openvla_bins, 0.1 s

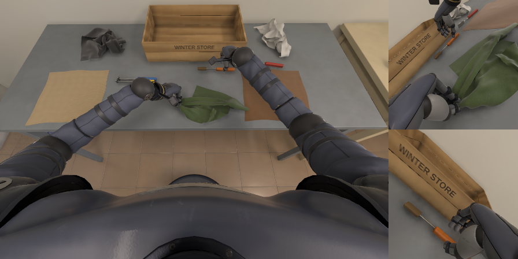R 145 -316 743, 0 18 98, -10 -98 17, 27, tips 14 25 125, 21 67 125, 4 67 125, -12 68 122, -28 69 109. L -75 -118 689, 12 45 88, -50 80 -34, 0, tips 15 -40 125, 22 -52 126, 4 -50 126, -13 -47 122, -28 -49 109. Base. Head 0 66. Camera 597, 0 -41 -91

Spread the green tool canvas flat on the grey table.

126 140 116 123 128 125 79 128 128 128 128 128 128 128 128 128 128 128 128 128 128 128 128 128 128 128 128 128 0 128 128 128 128 128 128 128 128 128 128 128 128 128 128 128 128 128 128 128 128
